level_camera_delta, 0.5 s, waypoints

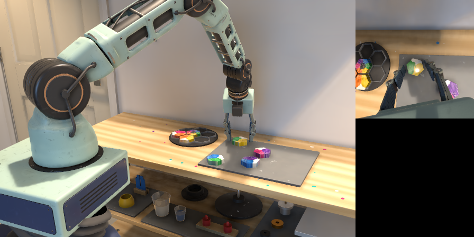R 195 490 1233, 9 92 37, 97 0 -25, 64. Camera 531, -1 32 95, 100 5 0

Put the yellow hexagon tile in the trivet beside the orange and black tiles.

R500500500500500500476
